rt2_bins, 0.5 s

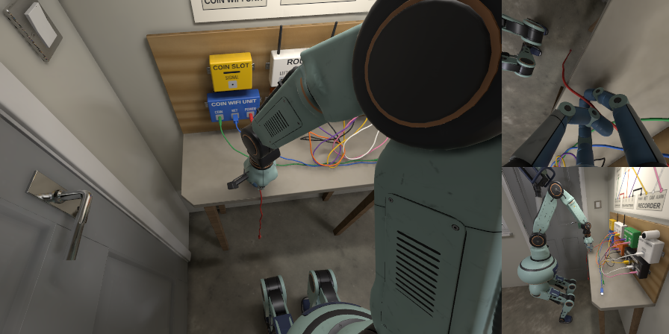R 373 133 785, 8 0 -100, 100 -2 8, 12, tips 0 28 103, 7 3 146, -6 3 145. Base. Head -8 57. Camera 50 201 1396, 54 -7 -84, -13 -99 0

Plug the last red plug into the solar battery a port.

0 119 128 126 128 128 130 240 128 128 126 128 128 128 128 128 128 128 128 128 128 128
